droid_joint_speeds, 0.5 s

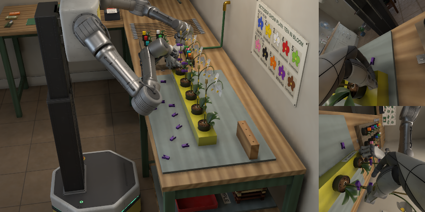R joints 34 46 -59 139 21 -57 -19, 516 -42 200, 70 7 -71, -9 100 1, 13, tips 16 30 122, 18 72 123, 7 47 79, -11 44 71. L joints 51 48 -62 100 105 -78 -101, 527 148 64, 11 -17 -98, 87 50 1, 0, tips 19 -46 120, 20 -55 121, 7 -49 68, -11 -47 60. Torso joints 813. Base. Camera 133 -1901 1163, 12 83 -54, 99 -16 -2

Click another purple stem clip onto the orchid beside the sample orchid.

[-0.72, 0.07, -0.10, 0.01, -0.70, 0.30, -0.10, 0.87, 0.000, 0.000, 0.000, 0.000, 0.000, 0.000, 0.000, 0.000, 0.000, 0.000, 0.000, 0.000, 0.00, 0.00, 0.00, 0.00, 0.00, 0.00, 0.00, 1.00, 0.000, 0.000, 0.000, 0.000, 0.000, 0.000, 0.000, 0.000, 0.000, 0.000, 0.000, 0.000, 0.000, 0.000, 0.000, 0.000]
